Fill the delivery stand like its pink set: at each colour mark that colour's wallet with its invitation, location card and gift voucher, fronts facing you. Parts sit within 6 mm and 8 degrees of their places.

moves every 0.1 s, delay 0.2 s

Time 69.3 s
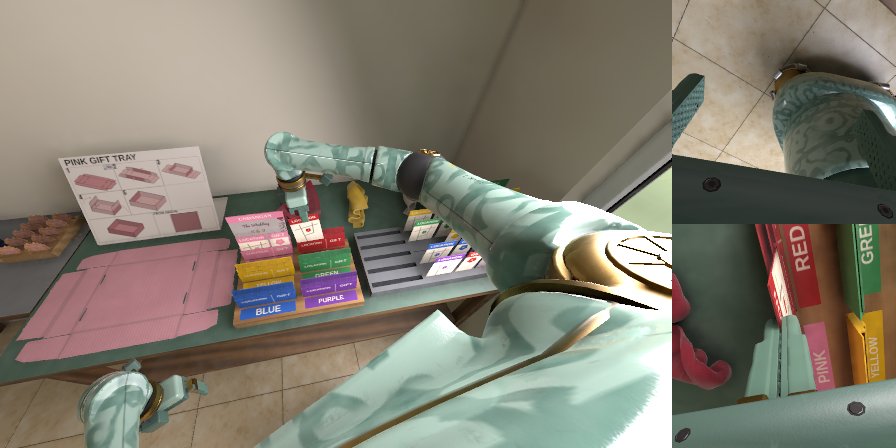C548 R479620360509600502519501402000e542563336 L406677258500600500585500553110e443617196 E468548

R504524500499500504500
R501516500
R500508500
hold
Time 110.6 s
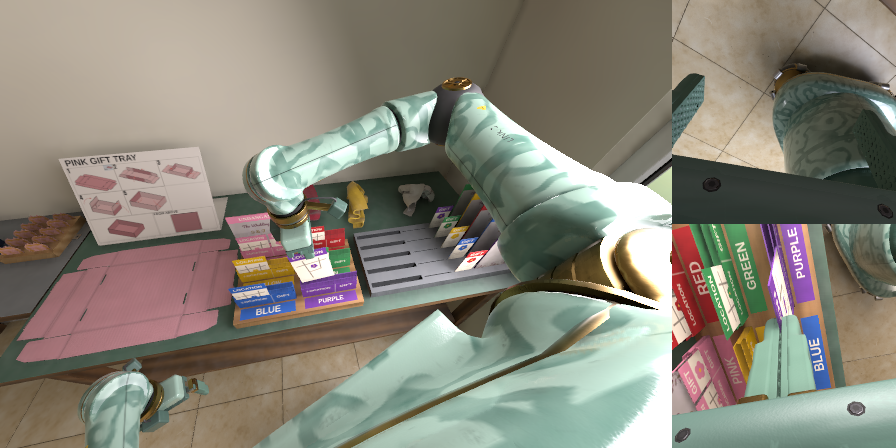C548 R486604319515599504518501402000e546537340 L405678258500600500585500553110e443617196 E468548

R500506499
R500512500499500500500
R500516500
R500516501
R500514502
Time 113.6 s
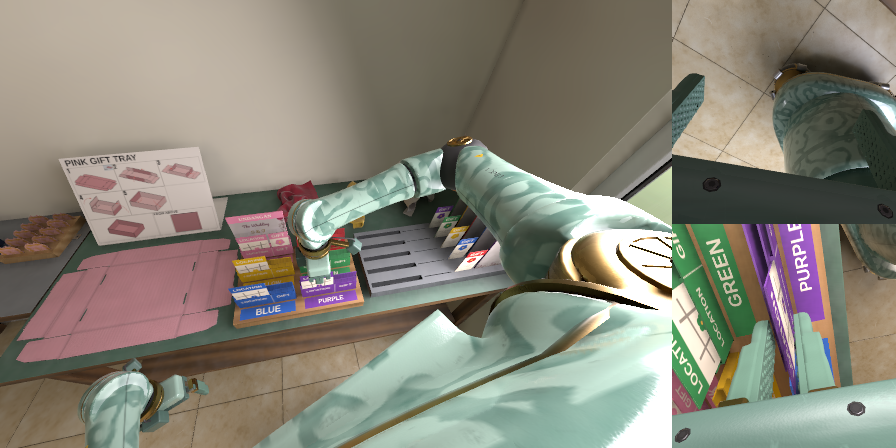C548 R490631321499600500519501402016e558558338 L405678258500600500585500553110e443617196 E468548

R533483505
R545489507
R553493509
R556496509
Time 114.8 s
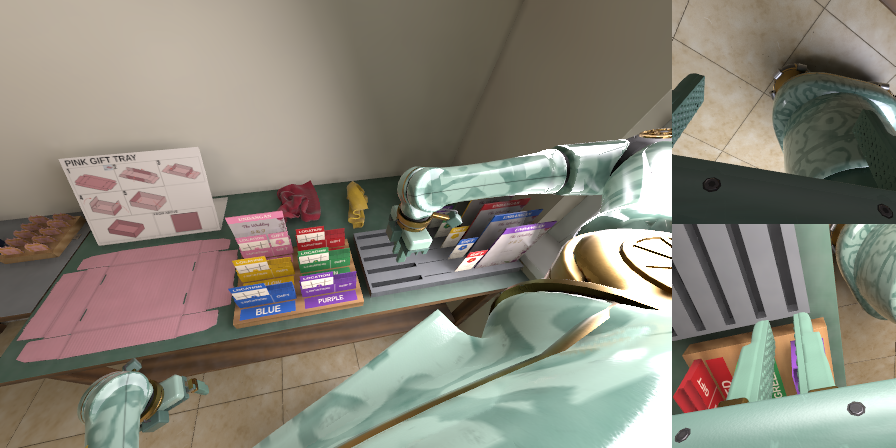C548 R543620330499600501519501402016e611544313 L405678258500600500585500553110e443617196 E468548

R555502509e522491462
R556503510e518494463
R555503510
R555504510
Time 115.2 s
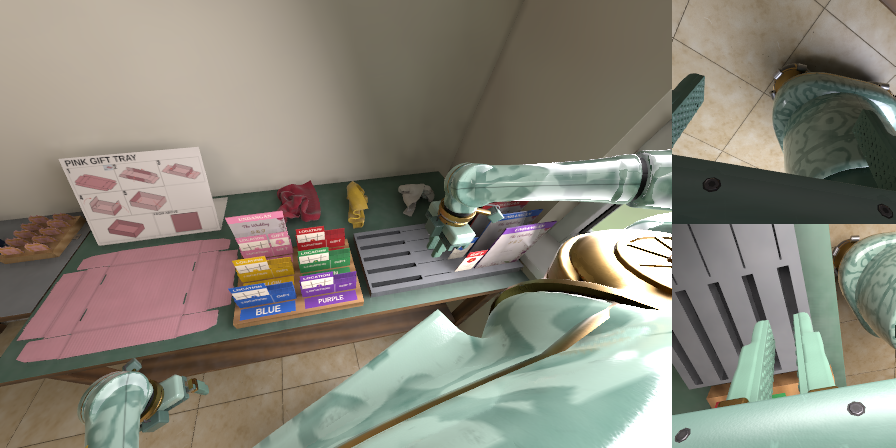C548 R567621335499600501519501402016e623538296 L405678258500600500585500553110e443617196 E468548

R552504509
R546505507
R535506506e503503490
R522507504e502505494
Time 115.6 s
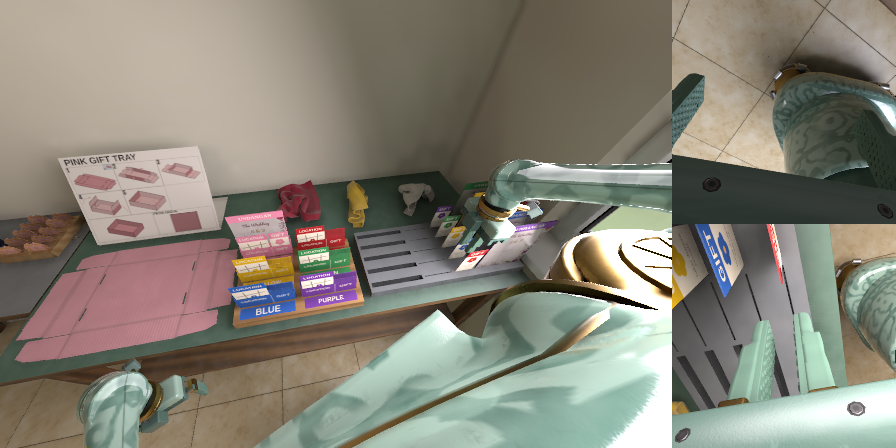C548 R590622339499600500519500402016e627535285 L406677258500600500585500553110e443617196 E468548

R511506502e500502500
hold
hold
hold
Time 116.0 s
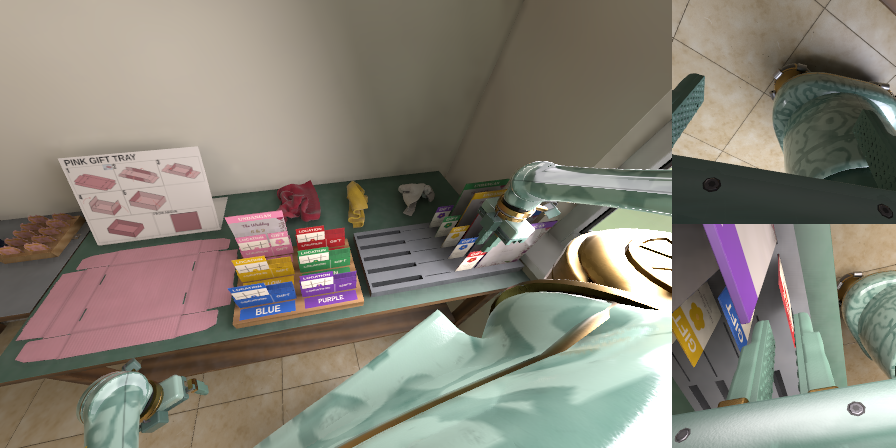C548 R601625341499600500519501402016e628536282 L405677258500600500585500553110e443617196 E468548

hold
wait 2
R499500500
hold
hold
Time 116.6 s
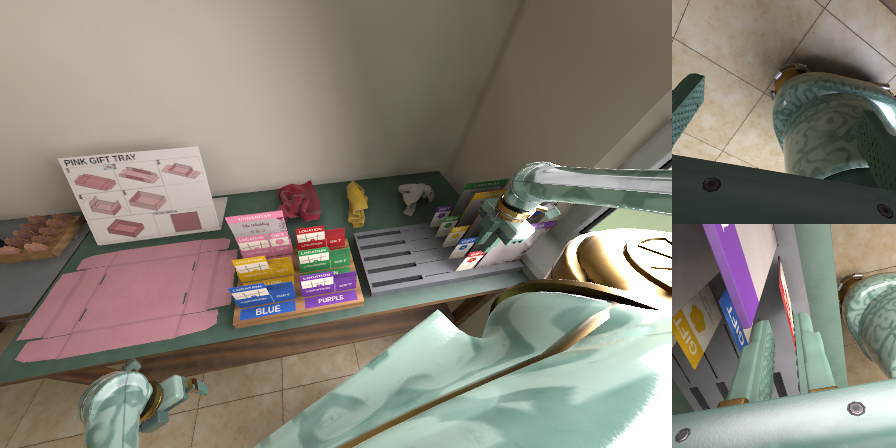C548 R601625341500600501519501402016e628536282 L406677258500600500585500553110e443617196 E468548

hold
R500507499
R500513499
R500516500
R500515500
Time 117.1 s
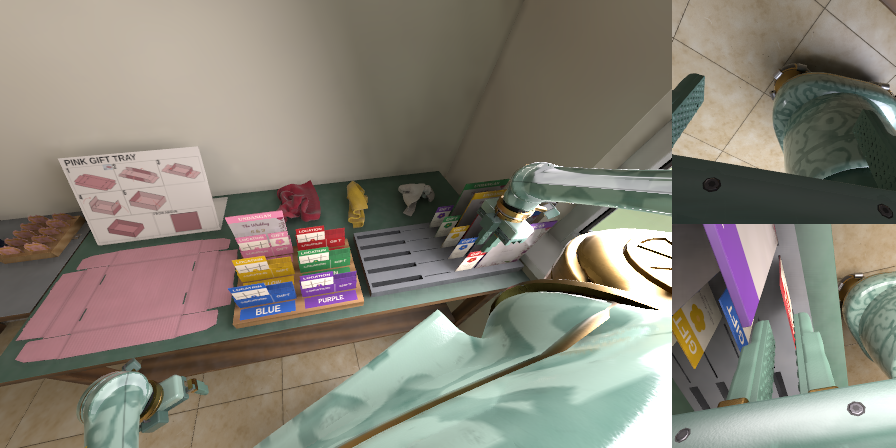C548 R601626341500600501519501402016e628536283 L406677258500600500585500553110e443617196 E468548

R500512500
R499507500
R500503500
hold
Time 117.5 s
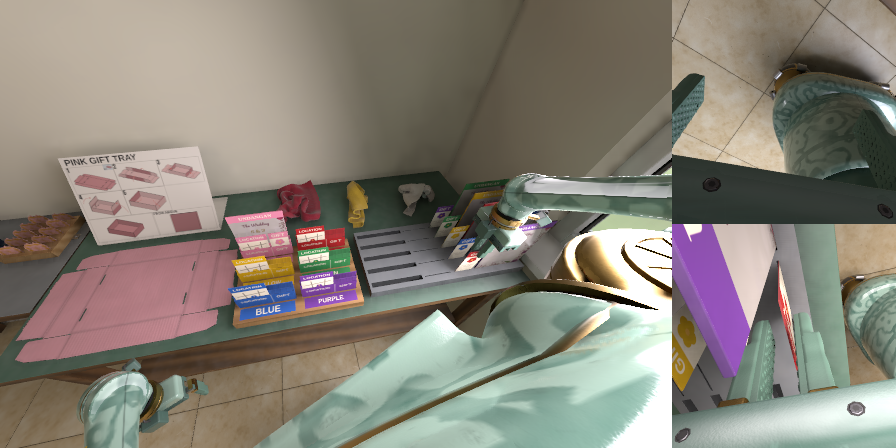C548 R601632341500600500519500402016e627537286 L406677258500600500585500553110e443617196 E468548

hold
R500500500500500500484
hold
hold
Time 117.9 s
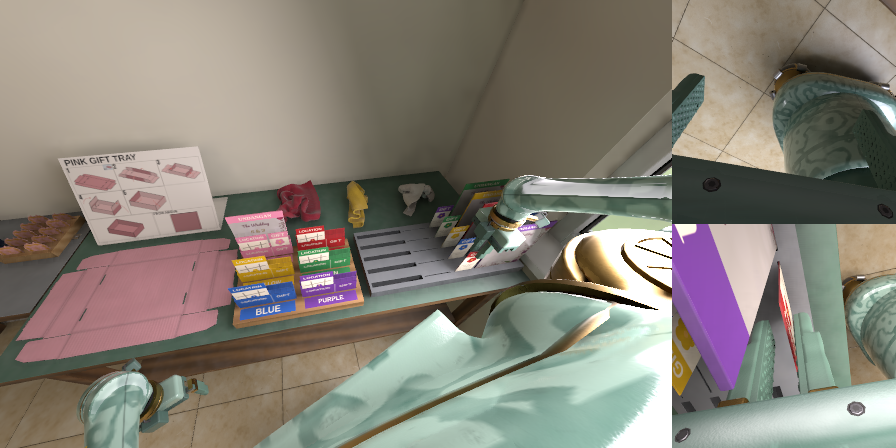C548 R601633341500600501519501402016e627537286 L406677258500600500585500553110e443617196 E468548

hold
R500498499
R500489499
R500479500
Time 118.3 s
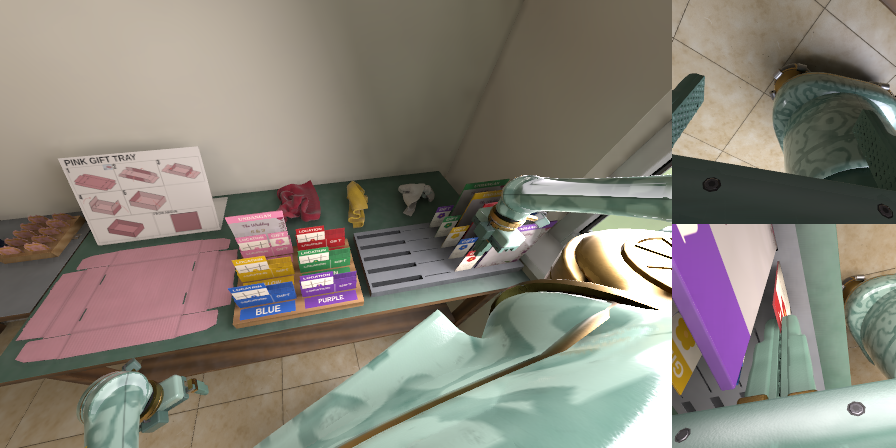C548 R601633341500600500519500402000e627537286 L406677258500600500585500553110e443617196 E468548

R498475500
R495477501e502499493
R482481504e499502503
R468484508500500501500
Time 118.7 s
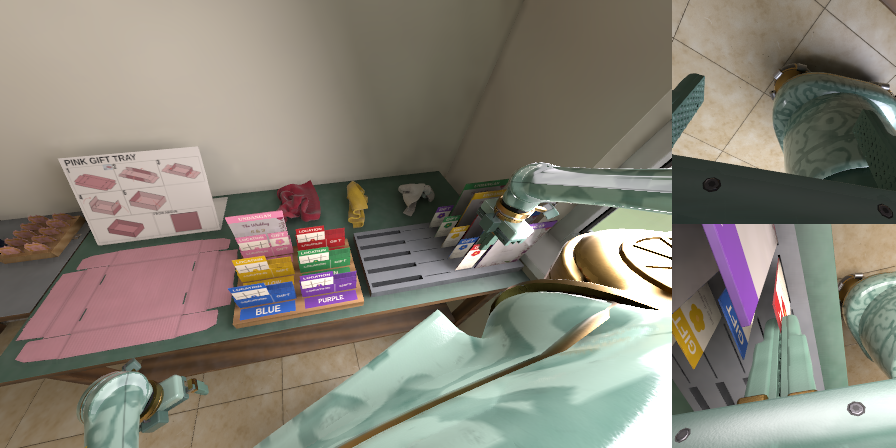C548 R600624341500600501519501402000e628535283 L406677258500600500585500553110e443617196 E468548

R457487510499500503500
R451487512499500506500
R448488512498500507500
R447489512498500508500
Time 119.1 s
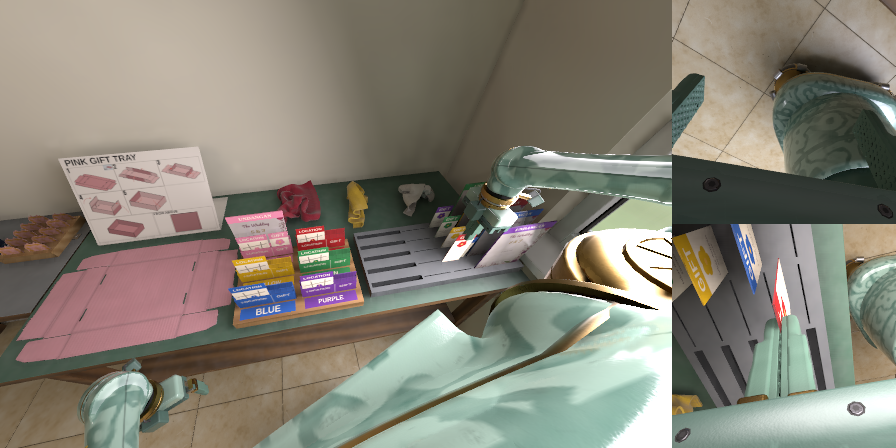C548 R586617344497600500519501402000e627536287 L406678258500600500585500553110e443617196 E468548

R447489512499500508500
R448489513499500508500
R448490512499500507500
R448490512499500506500
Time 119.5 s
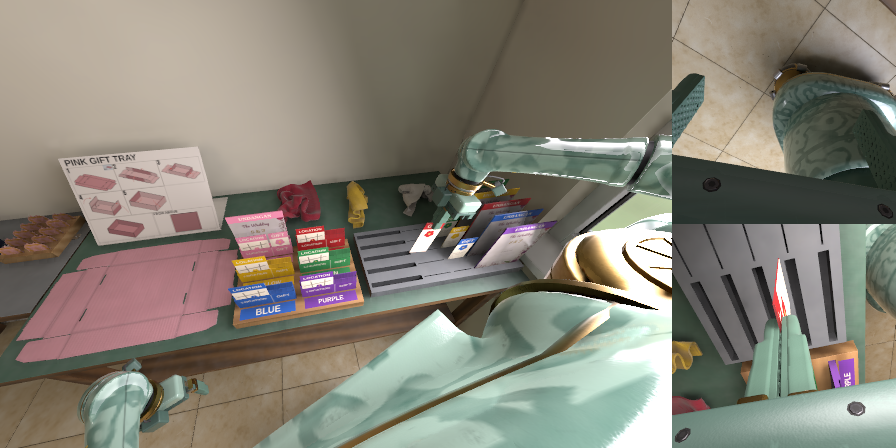C548 R564612349486599498519500402000e621538299 L406678258500600500585500553110e443617196 E468548

R448490513500500504500
R449491513500500502500
R449491513e468503533
R449491512
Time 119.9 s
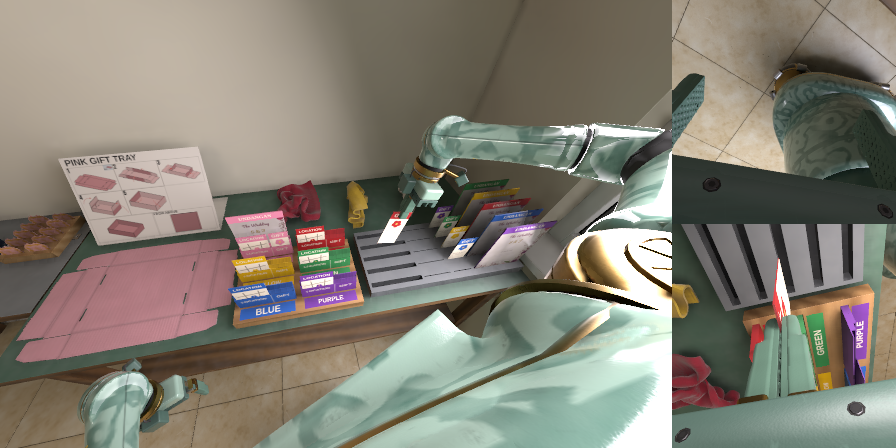C548 R542608355479598496519500402000e612541312 L405677258500600500585500553110e443617196 E468548

R450491512
R451493512
R456494511
R462497509
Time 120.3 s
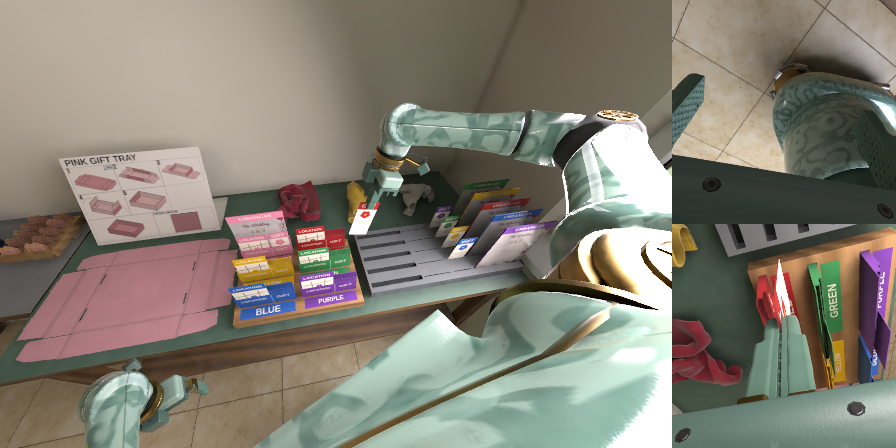C548 R520604360479598496519500402000e597543326 L405678258500600500585500553110e443617196 E468548

R475501506
R487504504
R495504501
R499502500
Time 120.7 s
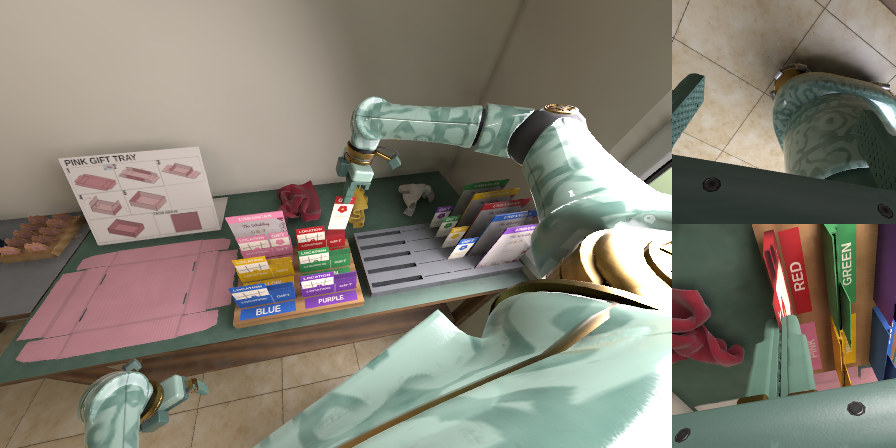C548 R507604363479598496519500402000e584543333 L406678258500600500585500553110e443617196 E468548

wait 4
R501500499
hold
hold
hold
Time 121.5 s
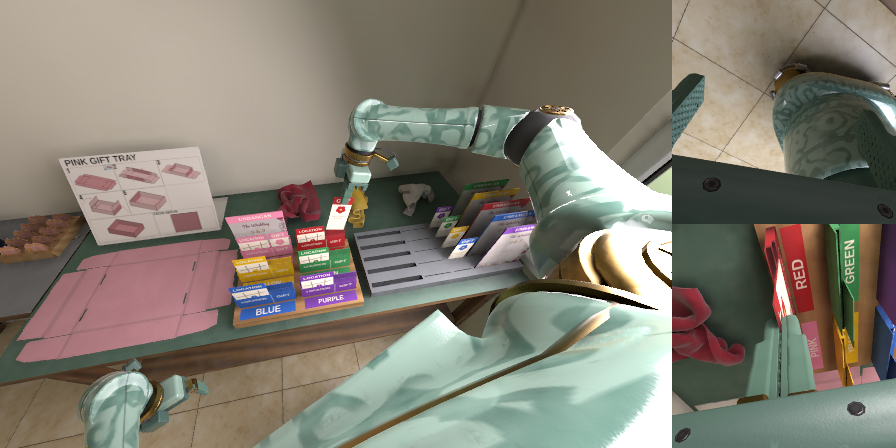C548 R506604364479598496519500402000e583544334 L405678258500600500585500553110e443617196 E468548

R501507500
R501513500
R500517500
R500516501
R500514503
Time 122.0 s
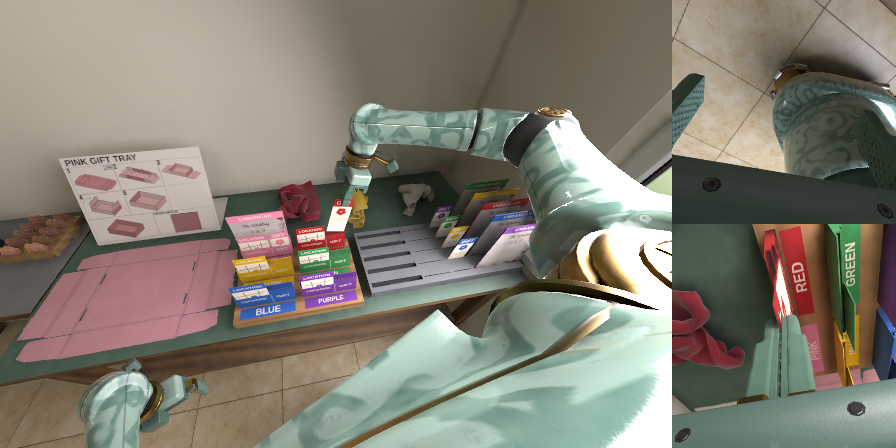C548 R506607364479598496519500402000e583545334 L405678258500600500585500553110e443617196 E468548

R499511504
R499509503
R501507501
R503507500
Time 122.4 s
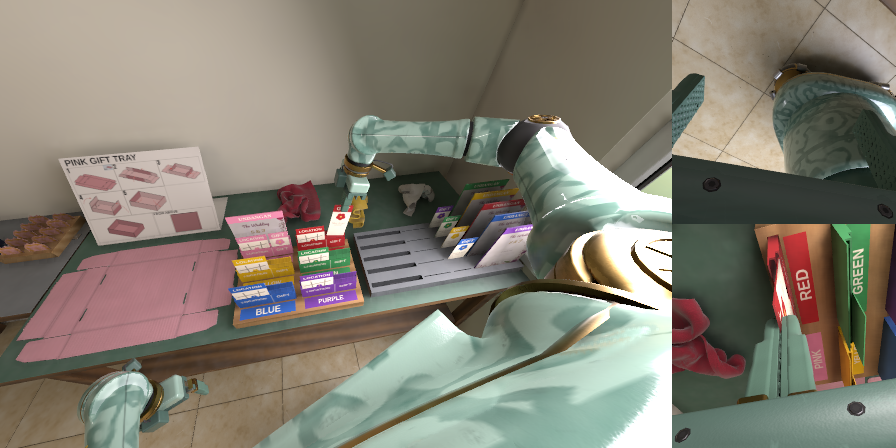C548 R506613365479598496519500402000e581548334 L405678258500600500585500553110e443617196 E468548

R504507500
R503506500
R500507499501500498500
R493513497502500492500e482498507
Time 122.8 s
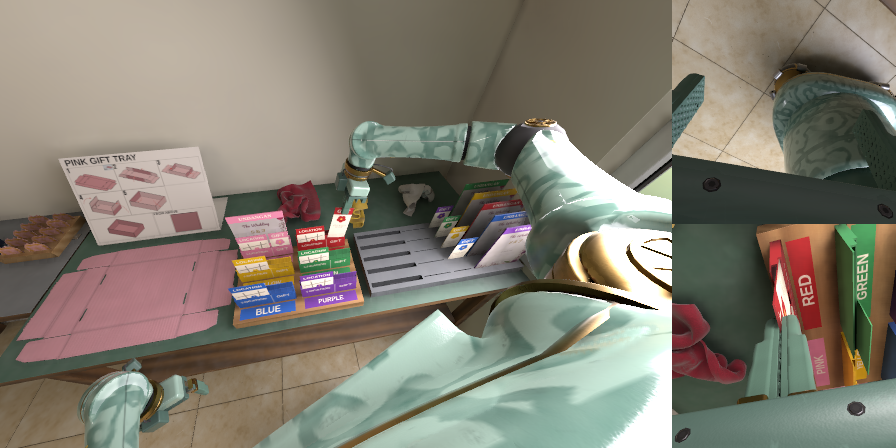C548 R506616365479598496519500402000e582549334 L405678258500600500585500553110e443617196 E468548

R486520496503500486500e464501512
R484526497503500486500
R488529497502500489500
R494524498501500494500
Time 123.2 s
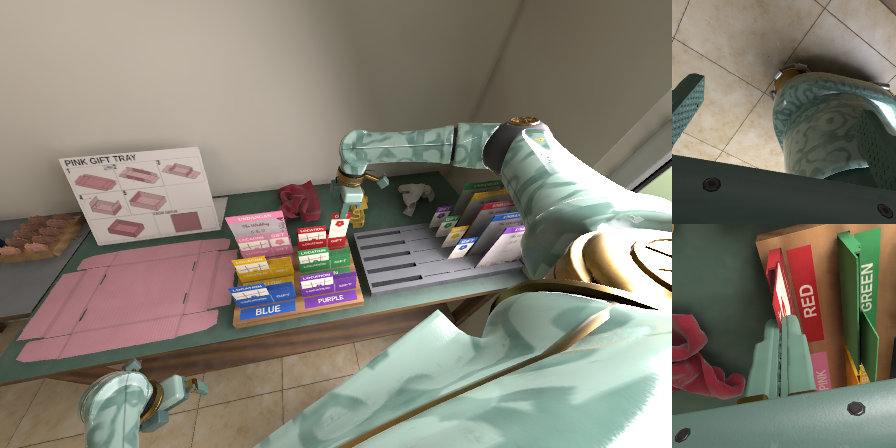C548 R505620365486599498519501402000e574549336 L405677258500600500585500553110e443617196 E468548

R499516499
R500508500
hold
hold
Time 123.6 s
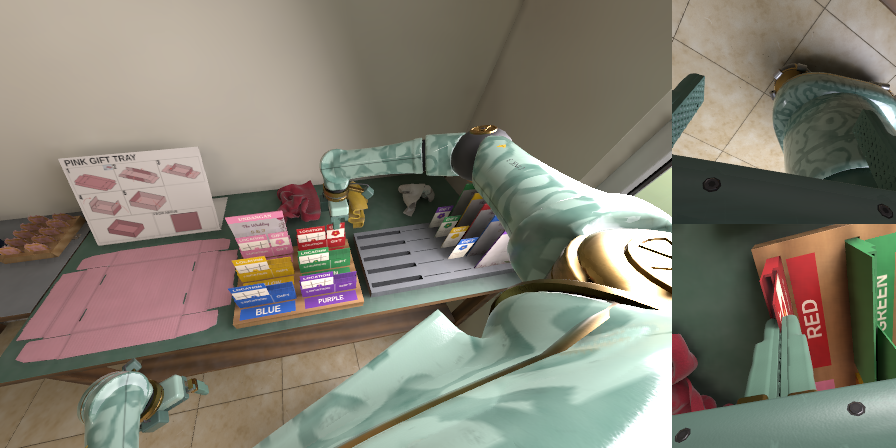C548 R501631364499600500519500402000e565554338 L406678258500600500585500553110e443617196 E468548

R500500499
hold
R500500500500500500516
R500500500
hold
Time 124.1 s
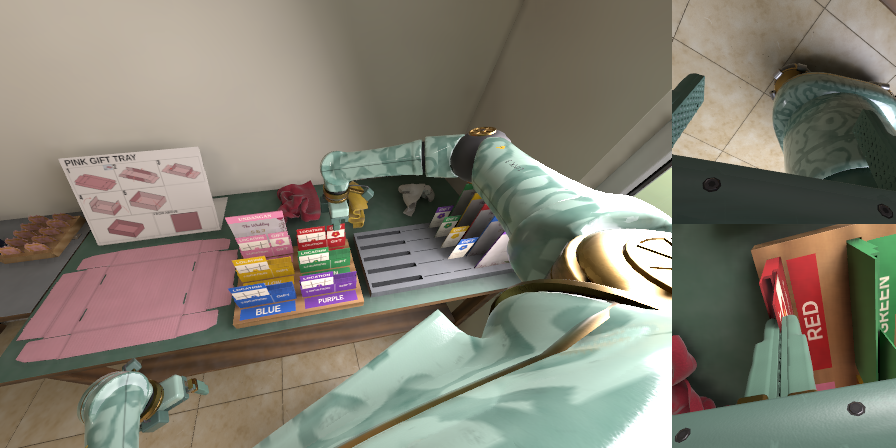C548 R501632364499600500519501402000e565554338 L405678258500600500585500553110e443617196 E468548

hold
R501495499
R500485500
R505480500
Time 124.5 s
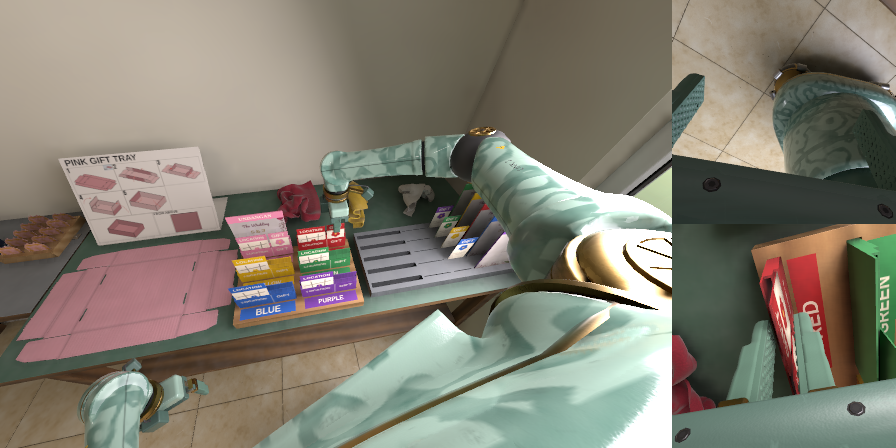C548 R501632364499600500519500402016e565554338 L405678258500600500585500553110e443617196 E468548

R513483499
R527489499
R541492500
R550495499
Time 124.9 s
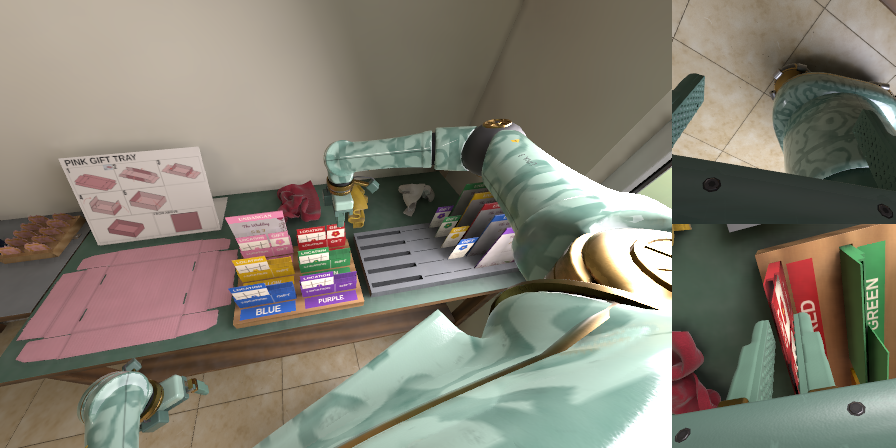C548 R504625364499600501519501402016e569551338 L406678258500600500585500553110e443617196 E468548

R554497499
R555498499
R555498499
R555499499
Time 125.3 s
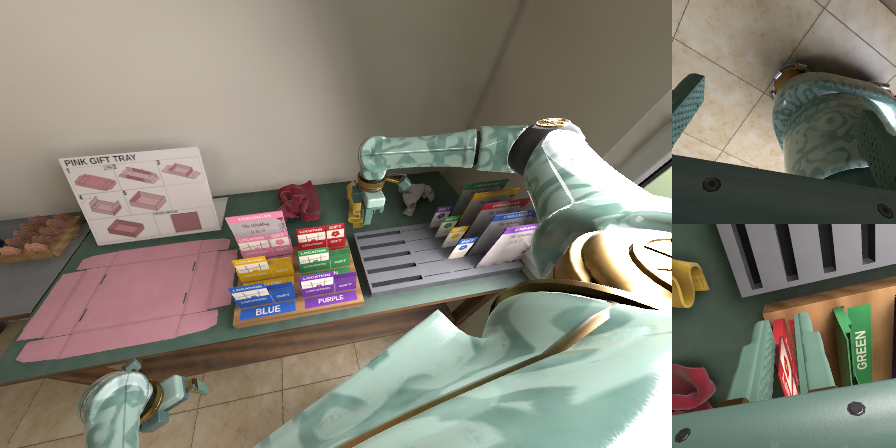C548 R525623364499600501519501402016e586548332 L405678258500600500585500553110e443617196 E468548

R555500499
R554500499
R554500499
R555500499
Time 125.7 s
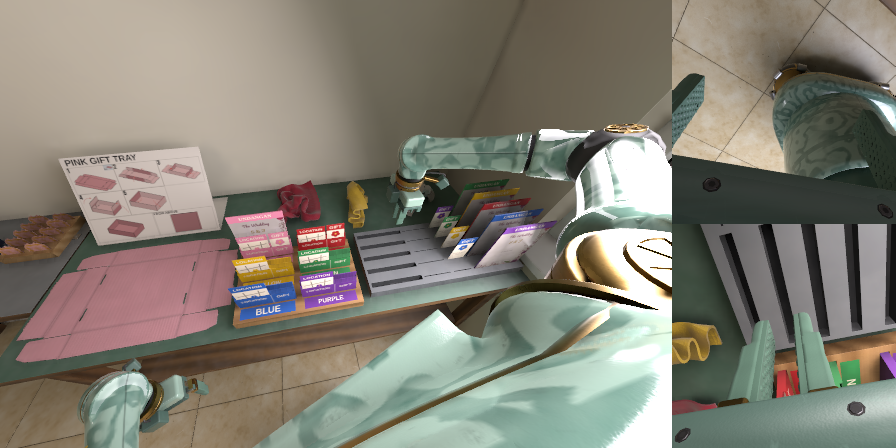C548 R549622364499600501519501402016e602546322 L405678258500600500585500553110e443617196 E468548

R555501499
R555502499
R555502499
R551502499
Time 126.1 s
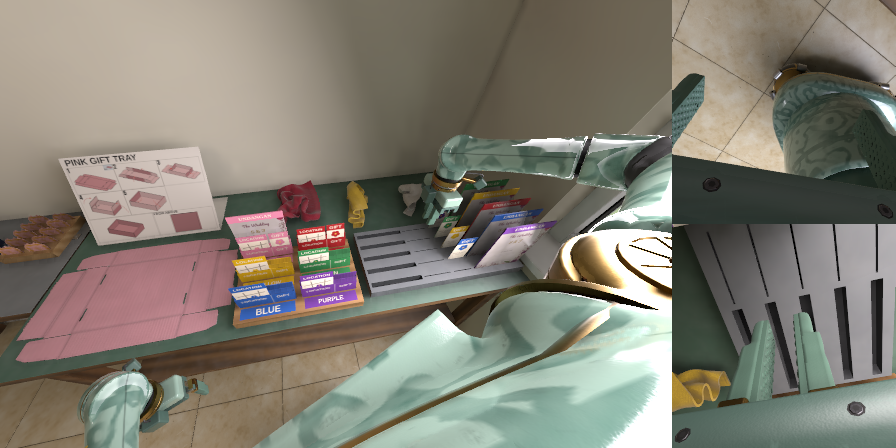C548 R572622364499600501519501402016e614542311 L405678258500600500585500553110e443617196 E468548

R545503499
R534505499
R521507500
R510506500
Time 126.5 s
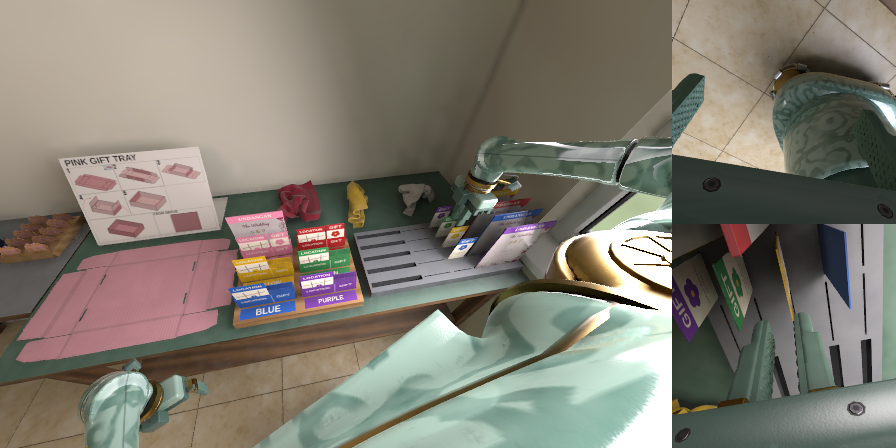C548 R592624363499600500519500402016e619539303 L405678258500600500585500553110e443617196 E468548

R503503500
hold
R500500499
hold
R500504500
R500509500
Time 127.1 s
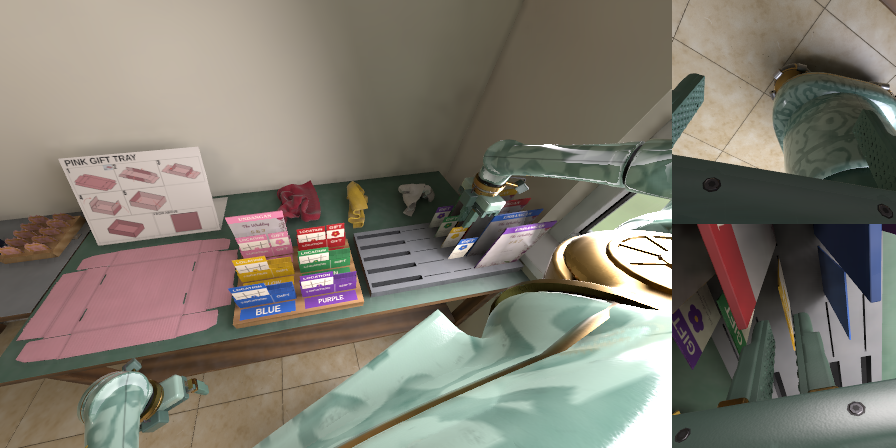C548 R596625363499600500519501402016e620539301 L405678258500600500585500553110e443617196 E468548

R500514500
R500515500
R500513500
R500509500
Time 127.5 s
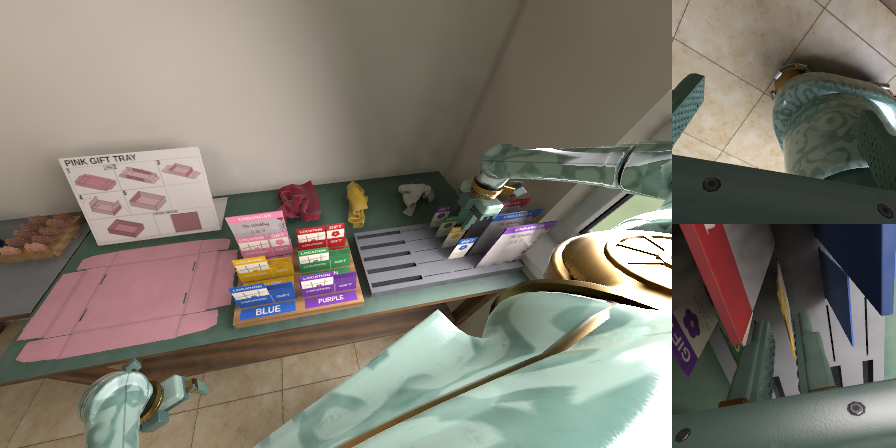C548 R596629363499600500519500402016e619540303 L405678258500600500585500553110e443617196 E468548

R500505500
hold
hold
R500500500500500500484
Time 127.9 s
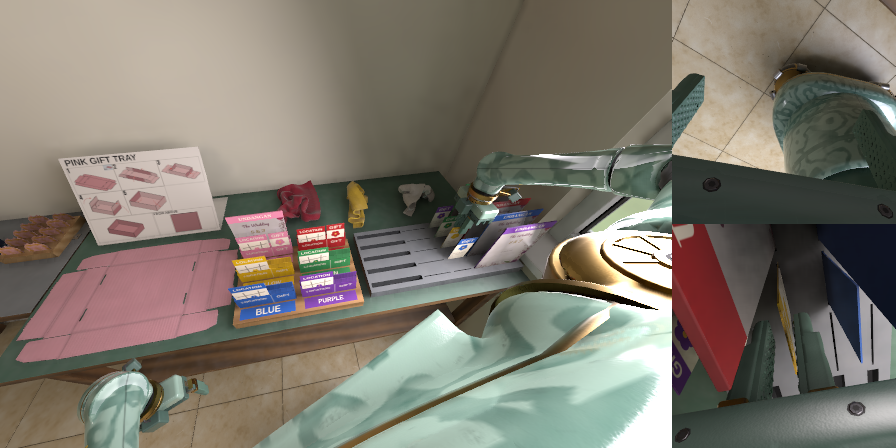C548 R596633363499600500519500402016e618541304 L405678258500600500585500553110e443617196 E468548

hold
hold
hold
R500498499
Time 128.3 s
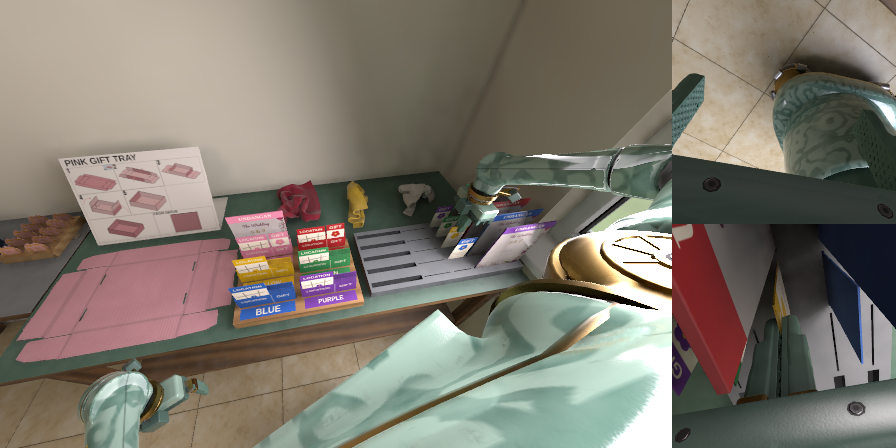C548 R596633363499600500519500402000e618541304 L405678258500600500585500553110e443617196 E468548

R500487499
R499473500e507497489
R495460498e509496486
R488452497e508495487
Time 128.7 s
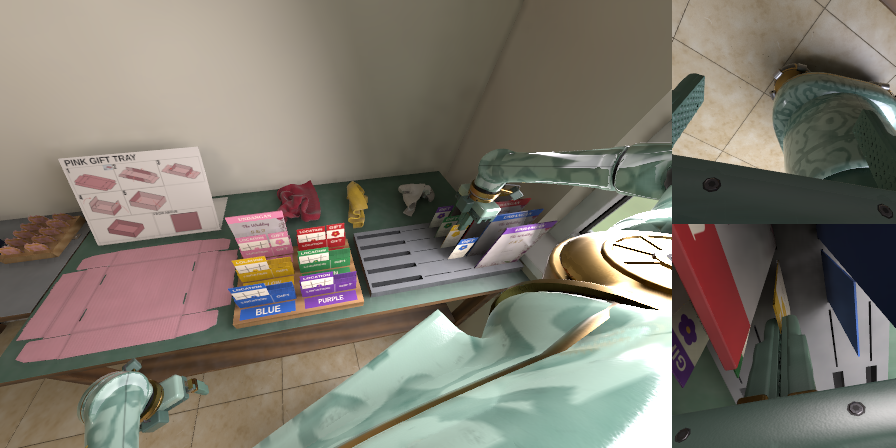C548 R596629363499600500519501402000e619540303 L405677258500600500585500553110e443617196 E468548

R476453495499500501500e505496492
R464460493499500503500
R455468491499500504500
R451473490499500504500
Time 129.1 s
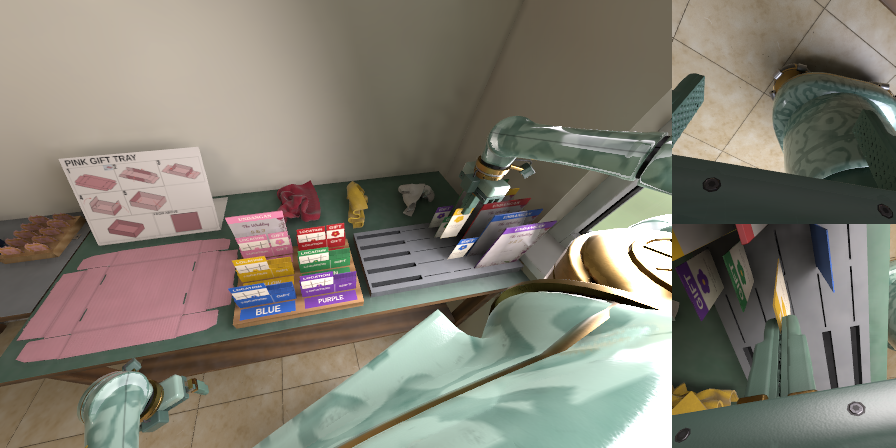C548 R589610362498600501519501402000e622539298 L405678258500600500585500553110e443617196 E468548

R448478489498500505500
R446481488498500506500
R445484488498500506500
R445486488499500506500
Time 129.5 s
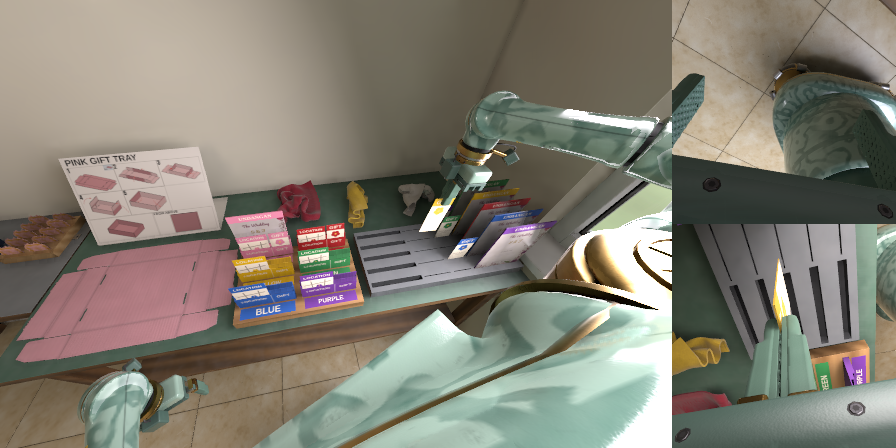C548 R569599358492600499519501402000e620538301 L405678258500600500585500553110e443617196 E468548

R445488488499500505500
R445488488499500505500
R444489488499500505500
R445491489499500505500
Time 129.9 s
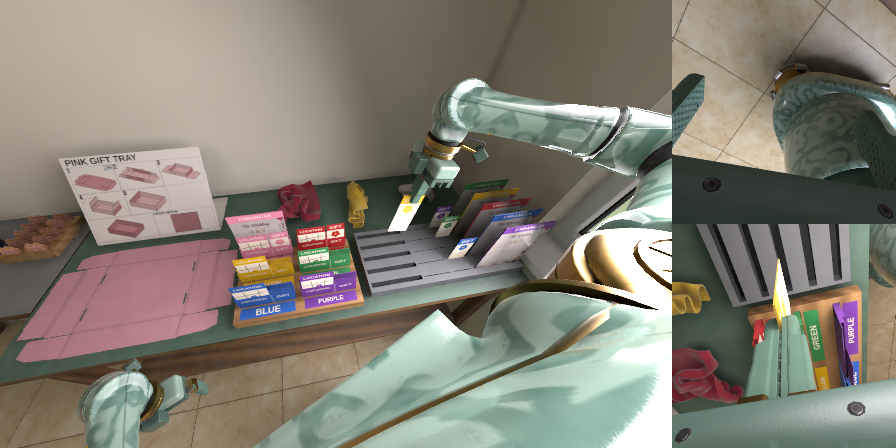C548 R545593352485599498518501402000e614539310 L405678258500600500585500553110e443617196 E468548

R444492488e469500529
R445492489500500502500e465498529
R446493489e461498528
R445495488
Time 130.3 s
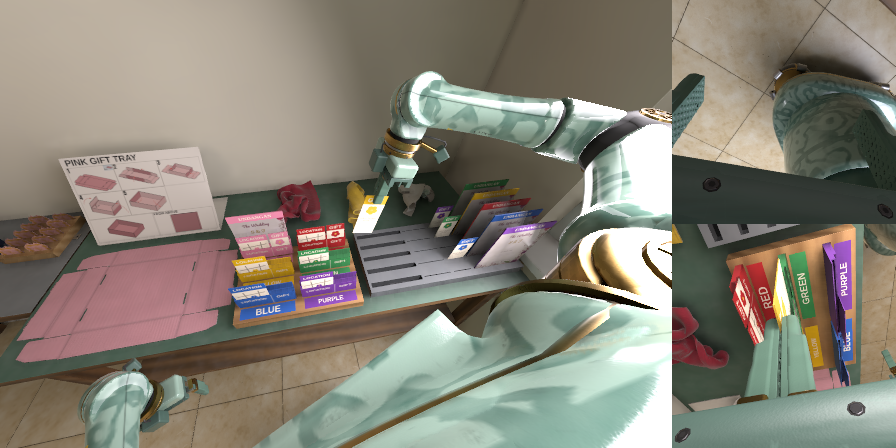C548 R522589347480598497518501402000e603541322 L405678258500600500585500553110e443617196 E468548

R445497488
R445500488
R445503489
R446506489
